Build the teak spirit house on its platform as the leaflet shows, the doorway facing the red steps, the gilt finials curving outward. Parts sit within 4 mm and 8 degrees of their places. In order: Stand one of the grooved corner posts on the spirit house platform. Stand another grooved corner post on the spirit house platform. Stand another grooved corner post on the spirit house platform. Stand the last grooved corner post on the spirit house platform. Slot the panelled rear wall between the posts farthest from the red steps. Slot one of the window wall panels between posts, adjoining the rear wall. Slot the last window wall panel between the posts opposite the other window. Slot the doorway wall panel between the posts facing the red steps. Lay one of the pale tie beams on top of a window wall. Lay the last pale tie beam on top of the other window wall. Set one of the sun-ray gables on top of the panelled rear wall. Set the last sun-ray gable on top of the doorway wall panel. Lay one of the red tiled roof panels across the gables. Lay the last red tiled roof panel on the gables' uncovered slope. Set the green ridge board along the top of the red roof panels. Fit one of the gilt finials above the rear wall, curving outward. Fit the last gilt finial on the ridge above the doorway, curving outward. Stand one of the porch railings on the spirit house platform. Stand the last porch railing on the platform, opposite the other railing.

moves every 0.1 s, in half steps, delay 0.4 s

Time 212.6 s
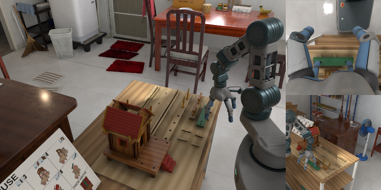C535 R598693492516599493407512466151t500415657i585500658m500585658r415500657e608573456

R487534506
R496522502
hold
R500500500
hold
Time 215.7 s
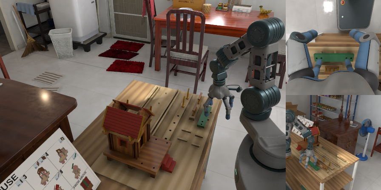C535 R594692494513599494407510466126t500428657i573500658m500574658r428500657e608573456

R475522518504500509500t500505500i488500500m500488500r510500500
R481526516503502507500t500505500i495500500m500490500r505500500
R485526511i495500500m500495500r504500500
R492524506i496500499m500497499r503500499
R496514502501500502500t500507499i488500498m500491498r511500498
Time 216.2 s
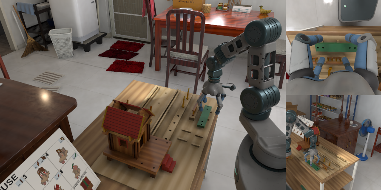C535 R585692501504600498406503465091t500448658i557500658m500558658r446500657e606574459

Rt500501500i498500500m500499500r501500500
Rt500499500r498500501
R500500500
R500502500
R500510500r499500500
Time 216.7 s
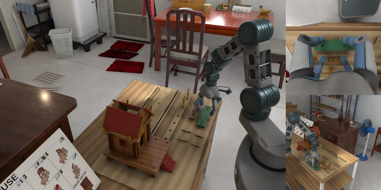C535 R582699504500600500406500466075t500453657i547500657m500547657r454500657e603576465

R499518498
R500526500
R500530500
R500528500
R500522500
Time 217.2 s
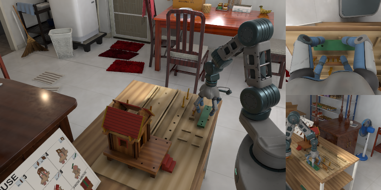C535 R582699504500600500406500466076t500453657i547500658m500548658r452500658e602577466

hold
hold
hold
hold
Rt500505500i495500500m500495500r505500500
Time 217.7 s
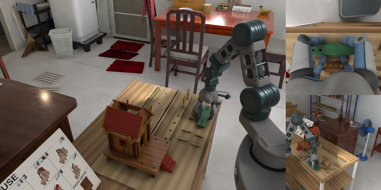C535 R582706504500600500406500466076t500453657i547500658m500548658r452500657e599580471

hold
Rt500505500i495500500m500495500r505500500
Rt500505500i495500500m500494500r505500500
Rt500505500i495500500m500494500r505500500
Rt500505500i495500500m500494500r505500500
Rt500501500i499500500m500498500r501500500
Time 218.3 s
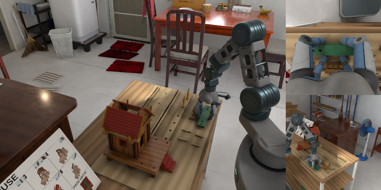C535 R582707504500600500406500466068t500457657i543500658m500544658r456500658e599580471

Rt500507498i488500496m500487496r512500496
Rt500515494i476500491m500476490r524500491
Rt500520492i469500487m500468486r531500487
R499498498m500470487
R499482498
R496460497500498500500
R481436487500490500500
R461420474500482500500
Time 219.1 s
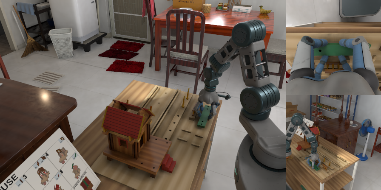C535 R582707504500600500406500466055t500463656i537500657m500537657r462500657e599580471

R438416458500472500500
R423420448499464498500e508486437
R412426444497460499500
R408430441497458499500
R405432438498458501500
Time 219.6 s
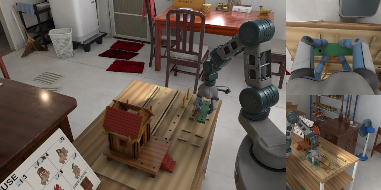C535 R578694501500600500408500460054t500464656i536500657m500537657r462500657e603575460

R403434439498458501500
R406434440500458500500
R406434440500460500500
R404432441498460501500
R406432445498460501500
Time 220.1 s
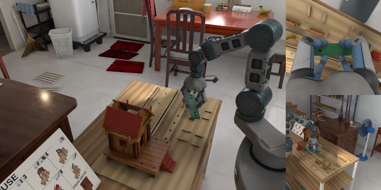C535 R555674486500600500429500430054t500464656i536500656m500537657r462500657e602572446

R407432447500462500500t500516494i475500489m499470487
R406430445500462500500
R404430446500462500500
R405432447498464501500
R405434447498464501500
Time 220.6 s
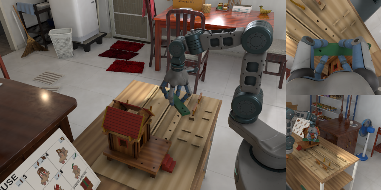C535 R529656471500600500460500409054t500464656i535500656m500537657r462500657e593572442

R403438448500462500500t500516495m499471487r529500488
R399446444500460500500m499471487
R398458442500460500500m498471487
R403484444500462500500m498471488
R417512455501468502500m498471487
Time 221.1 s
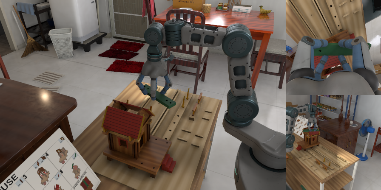C535 R504637457500600500493500400053t500465655i534500656m500537657r462500657e574575439

R444530471501478502500m498471487
R471532485501488502500m498471487
R489520496m498471487
R498508501m498471487r529501487
Rm498471487r529501487
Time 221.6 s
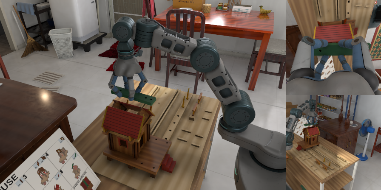C535 R478629442501600500528500404052t500465656i534500656m500536657r463500657e546585432

Ri476501490m498471487
R500502500i476501490m497471487r529501488
R501510502i476501490m497471487r528501488
R501518502i476501490m497471487r528501488
R499522503m497472487r527501488
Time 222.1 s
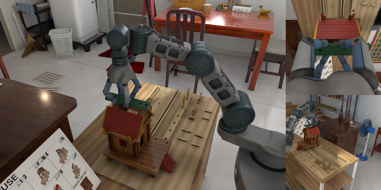C535 R474634440500600500533500406051t500466656i534500656m500536657r463500656e544587431

R499520503i476501489m497472487r527501488
R500512500i476501489m497472487r527501488
Ri476501489m497472487r527501488
Ri476501490m497472488r527501489
R500502500i476501490m497472488r527501489
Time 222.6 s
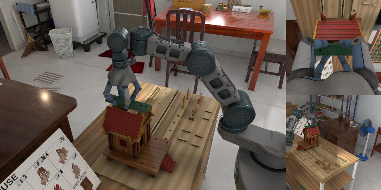C535 R474637440500600500533500406051t500466656i534500656m500536656r464500656e545586432

Rt500511496i481501493m498478492r521501492
Rt500504499i493500498m499492498r507500498
Rt500499500i501500500m500501500r499500500
Rt500497500i503500500m500503500r497500500
Rt500496500i504500500m500504500r496500500
Rt500493500i507500500m500506500r494500500
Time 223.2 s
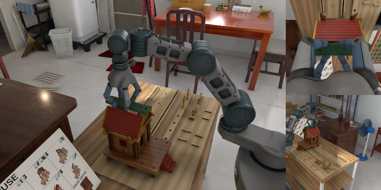C535 R474639441500600500533500406052t500465656i535500656m500537657r463500656e545586432

Rt500492501i507500500m500506500r494500500
Ri507500500r495500500
Rt500498501i503500501m500502500r499500501
R500498500i500500501
R500496500m500499500
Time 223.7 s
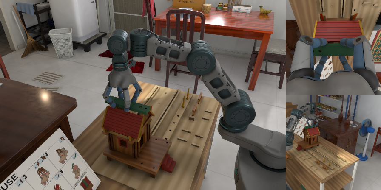C535 R474639441500600500533500406066t500458656i542500657m500543657r457500657e545586432

R500488500i499500500
R500478500
R500472500
R501476502
R500486500
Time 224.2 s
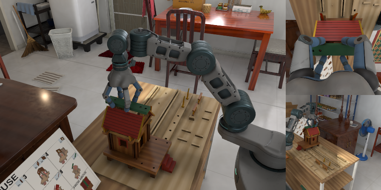C535 R474638441500600500533500406072t500454658i546500658m500546657r455500658e545586432

hold
hold
R501500502
hold
hold
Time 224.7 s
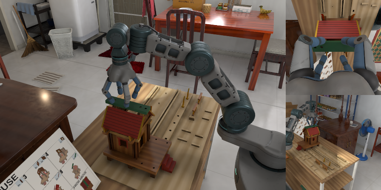C535 R474633440500600500533500406072t500454658i545500657m500545657r455500658e543587431

R504486503500510500500t500512500i488500500m500489500r513500500
R508470507500522500500
R516458515498538501500t500512500i488500500m500488500r513500500
R526458528498552501500i495500500m500495500
R539464541500562500500t500504500i495500500m500495500r504500500
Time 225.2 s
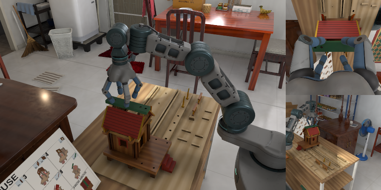C535 R474633441500600500532500405071t500455658i545500658m500545657r455500658e543587431

R550472554501568502500t500502499i497500499m500498499r503500499
R557488561501568502500t500506498i491500497m500492498r509500497
R561506564501568502500t500502499i497500499m500498499r504500499
R560522562499568503500t500505499i493500498m500493498r508500497
R557530561500568504500t500498501i503500501m500501501r496500501
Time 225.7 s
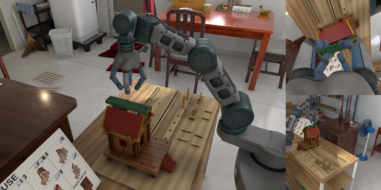C535 R481623448499600500488500401044t500469658i532500658m500532657r470500658e546584432

R556534558500568504500e551478492
R555538556500568504500i504500502m500503502r494500502e542482481
R551542551500568504500e538488487
R552546555501568506500
R550548554501568506500
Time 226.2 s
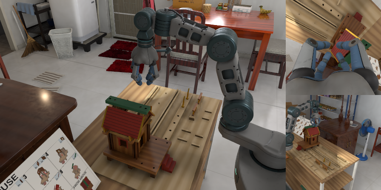C535 R497627465496600502431498428035t500473657i526500656m500527656r475500656e564577437

R550548550501568506500
R547548549499568507500
R548550550499568507500
R547552549499566507500
R546552547499566507500
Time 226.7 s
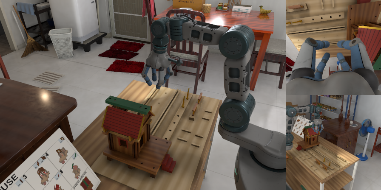C535 R511639479493600505402494483040t500471657i530500658m500530658r471500657e574573435

R546550547500568509500
R547552549498568510500
R546554547498566510500
R544554548498566510500
R544554548498568510500
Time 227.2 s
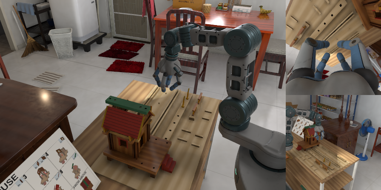C535 R524653492490599509412487545040t500471657i529500658m500530658r471500657e579573436

R544554548500568509500
R542552542503562505500
R537548538506556499500
R530542532511552495500
R526538528512546492500
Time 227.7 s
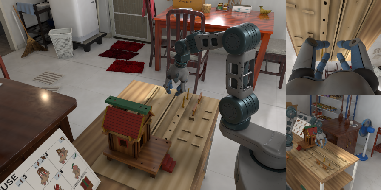C535 R536668505488598514457483589040t500471657i529500658m500530658r471500657e580573441

R525534526514542491500
R523534527515540491500
R521534526514538491500
R519532522513536494500
R519534522510534498500
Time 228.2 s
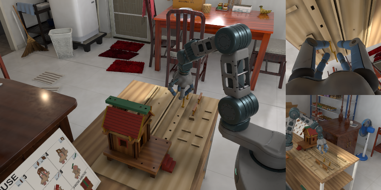C535 R545680515500597524504476597040t500471657i529500658m500530658r471500657e575576447

R517538518507530501500
R510546513505518502500
R504550505
R499548498
R499540498
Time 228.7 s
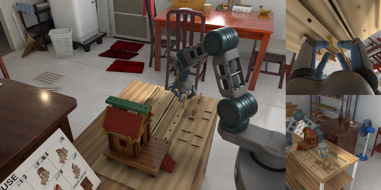C535 R552690522514594531535466587040t500471657i529500658m500530658r471500657e567580453

R500524500
hold
hold
hold
hold
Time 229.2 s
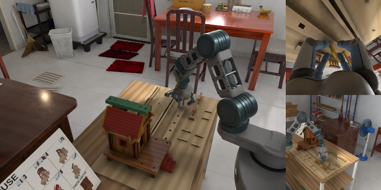C535 R553702523515593532540464585040t500471657i529500658m500530658r471500657e563586460

hold
Ri497500501r503500501
Ri492500497r508500497
hold
Ri492500497r507500497
Ri493500497r507500497
Ri493500497r507500497
Ri493500497r507500497
Ri493500496r507500496
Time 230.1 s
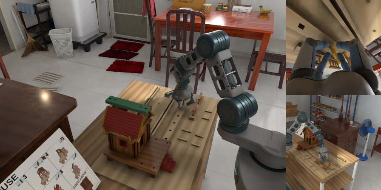C535 R553702523515593532540464585040t500471657i524500656m500530658r476500656e563586460

Ri493500496r507500496
Ri493500496r507500496
Ri493500496r507500496
hold
R500498500
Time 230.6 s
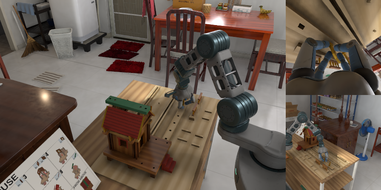C535 R553702523515593532540464585040t500471657i514500652m500530658r486500652e563586460

R500482500i494500496r506500496
R496464497
R484456485497492504500
R470454474494482507500
R463454469490478511500
R461456468486478518500
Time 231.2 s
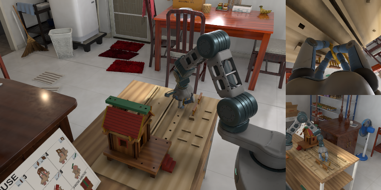C535 R553700523515593532539464585040t500471657i511500650m500530658r489500650e563585460

R461458469485476520500
R461458468485476520500
R450450459487472515500
R440440453492468511500
R427432444498464505500
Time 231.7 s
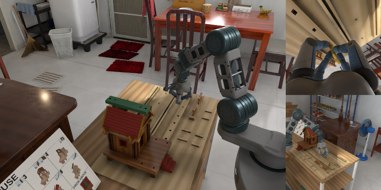C535 R545688516502596528529473592040t500471657i511500650m500530658r489500649e570579451

R420426438504460503500
R416422433505458502500
R419422434507460501500
R419424434507460501500
R416424433506460499500
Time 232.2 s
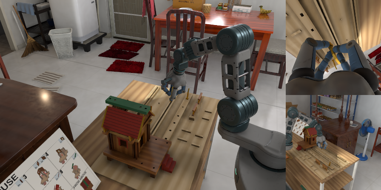C535 R530674504485597518505482598040t500471657i511500650m500530658r489500649e575574441

R416424433507460501500
R416426433507462501500
R418426433507462501500
R416428433507460501500
R416430433507460501500
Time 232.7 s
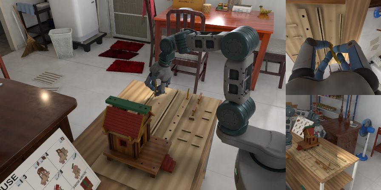C535 R507653486478596517469476592040t500471657i511500650m500530658r489500649e575573429

R413432432507462501500
R410438430509464500500
R409448428513464499500
R415476432514466498500
R426506442514470498500
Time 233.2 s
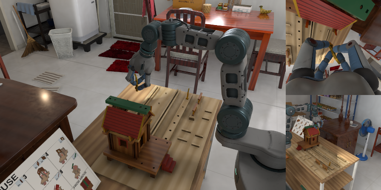C535 R484632468471595515438470573040t500471657i511500650m500530658r489500649e567574425

R452528463511478499500
R476534482506488499500
R491522495
hold
R500502500
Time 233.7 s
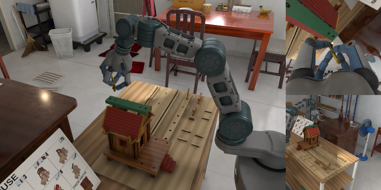C535 R462623450468594514418465546040t500471657i511500650m500530658r489500649e548580418

hold
hold
R498502501
R498506501498500496500
R498512501
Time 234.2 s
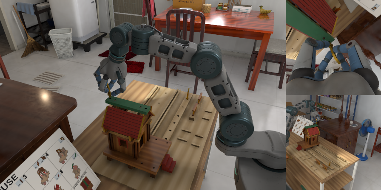C535 R458628448468593515416464540040t500471657i511500650m500530658r489500649e546581417

R498516501498502496500
R500518500
R500518500500500500500
R501512502
hold
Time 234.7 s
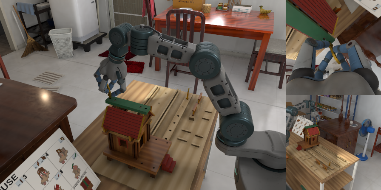C535 R458629448470594515415466540040t500471657i511500650m500530658r489500649e545582417

hold
R500500500i503500500r497500500
hold
Ri503500500r497500500
Ri503500500r497500500
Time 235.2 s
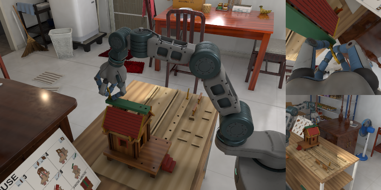C535 R458632448470594515415467541040t500471657i511500650m500530658r489500649e545581417

Ri505500502r495500502
Ri507500503r493500503
Ri507500503r493500503
Ri507500503r493500503
Ri507500503r493500503
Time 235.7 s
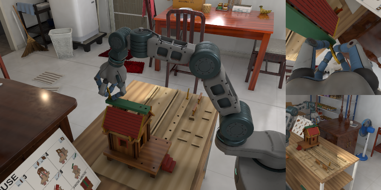C535 R458633448470594515415467541040t500471657i514500650m500530658r486500649e545581417

Ri506500502
Ri505500502r496500502
Rr497500502
R503498501t500498500i505500503m500502500r495500503
R511484504
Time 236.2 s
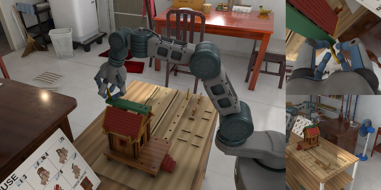C535 R458633448470594515415467541040t500471657i523500654m500530658r476500653e545581417

R519468509m500501500
R528460513502498499500
R535464519503496496500
R547484533505488496500
R561510551506478495500
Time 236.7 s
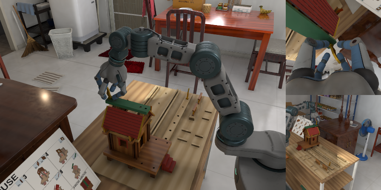C535 R459631448470594515415467541042t500469657i530500657m500531658r470500657e546581417

R578528572506470493500
R584538580505466491500
R586544581506464489500
R586544581509462487500
R586544579510462484500
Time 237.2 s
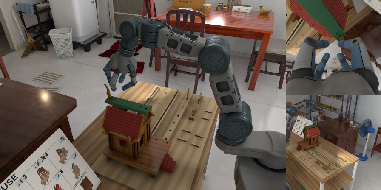C535 R470626456471595515411468532043t500469657i531500658m500531658r469500657e555577420

R584548580509464482500
R585550582507464481500
R585548582505462482500
R585548582503462483500
R584550580501462484500
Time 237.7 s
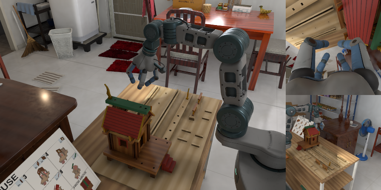C535 R493637477477596513403477497043t500469657i531500658m500531658r469500657e569574429

R584550580500464485500
R583550583500464485500
R583550583498464486500
R583550583497464488500
R582552581496464491500
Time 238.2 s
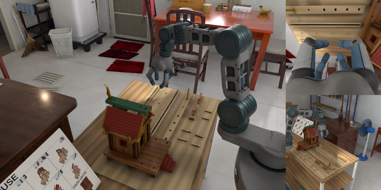C535 R517651499487599511408492462043t500469657i531500658m500531658r469500657e574574440

R581556579496462491500
R578560578497460493500
R575566575497460495500
R571572571498464496500
R561578560497468499500
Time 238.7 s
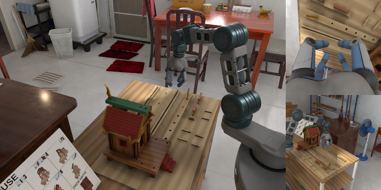C535 R539665521496600504425500434043t500469657i531500658m500531658r469500657e577579459

R542576542500478500500
R524570524502488499500
R508562507502494499500
R501556502
R500548500
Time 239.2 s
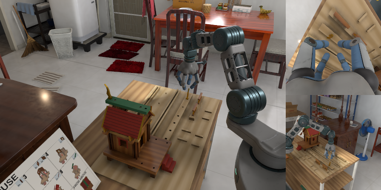C535 R559683540500600499452499412043t500469657i531500658m500531658r469500657e583588479

R499540498
R499522498
hold
hold
R500500500
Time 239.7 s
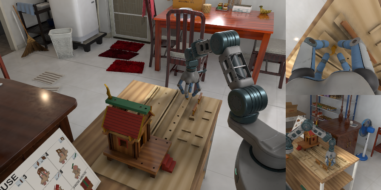C535 R563700543500600499458499409043t500469657i531500658m500531658r469500657e583595487

hold
Ri497500501r503500501
Ri492500497r508500497
Ri492500497r508500497
Ri492500497r508500497
Ri493500497r507500497
